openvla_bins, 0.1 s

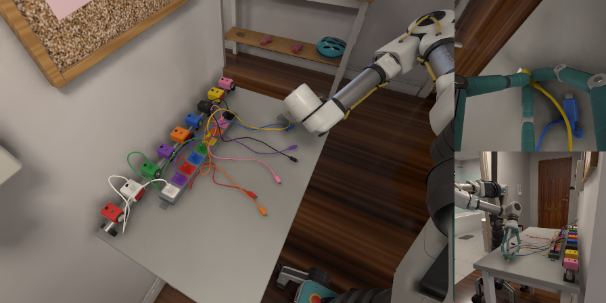R 242 -140 942, 16 -4 99, -13 99 6, 6, tips 0 -7 196, 11 2 198, -11 2 198. Base. Camera 681, -4 -62 -79

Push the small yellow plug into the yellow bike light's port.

128 127 127 115 128 133 0 128 126 129 130 129 129 126 129 129 128 128 128
